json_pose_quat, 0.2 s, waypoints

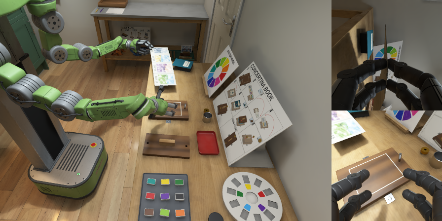R 733 -54 915, 30 75 -59, 93 -37 0, 50, tips 18 -33 147, 18 33 146, -18 33 146, -18 -33 146. L 536 534 902, 98 -20 1, 0 3 100, 0, tips 18 5 146, 18 -6 146, -18 -6 146, -18 5 146. Base. Camera 817 -756 1539, -9 73 -68, 99 15 3
{"right": {"position": [0.733, -0.054, 0.915], "rotation": [0.251, -0.739, -0.500, -0.375], "gripper": 0.050, "thumb": [0.018, -0.033, 0.147], "index": [0.018, 0.033, 0.146], "middle": [-0.018, 0.033, 0.146], "ring": [-0.018, -0.033, 0.146]}, "left": {"position": [0.536, 0.534, 0.902], "rotation": [0.557, 0.538, 0.454, 0.440], "gripper": 0.000, "thumb": [0.018, 0.005, 0.146], "index": [0.018, -0.006, 0.146], "middle": [-0.018, -0.006, 0.146], "ring": [-0.018, 0.005, 0.146]}, "base": [0.000, 0.000, 0.000]}

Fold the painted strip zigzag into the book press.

{"right": {"position": [0.733, -0.054, 0.914], "rotation": [0.251, -0.740, -0.500, -0.374], "ring": [-0.018, -0.033, 0.147]}, "left": {"position": [0.558, 0.490, 0.903], "rotation": [0.564, 0.547, 0.441, 0.434], "thumb": [0.018, -0.006, 0.140], "index": [0.018, 0.011, 0.136], "middle": [-0.018, 0.011, 0.136], "ring": [-0.018, -0.014, 0.136]}}
